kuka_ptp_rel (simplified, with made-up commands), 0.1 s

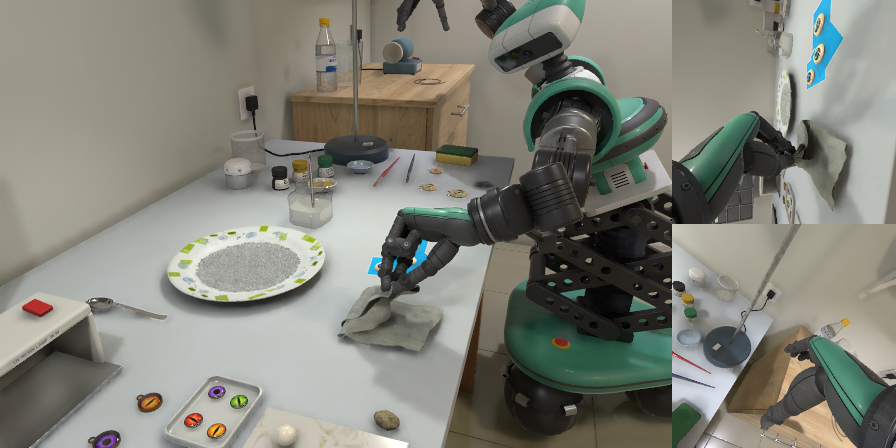R joints 159 11 -68 76 -93 112 -115, 521 28 323, 0 0 -100, 100 0 0, 96, tips 15 -12 123, 21 106 124, 4 106 125, -13 107 122, -28 104 102. L joints 49 79 70 30 62 -93 -121, 365 859 61, 50 50 -71, -80 58 -15, 0, tips 16 -39 125, 24 -49 125, 6 -45 125, -10 -43 56, -22 -42 51. Torso joints 15. Camera 210 1420 414, 35 -84 -42, -93 -37 -3

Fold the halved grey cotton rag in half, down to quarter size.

L: PTP_REL {A1 -0.18, A2 -0.18, A3 0.38, A4 0.52, A5 -0.34, A6 -0.04, A7 -0.19}
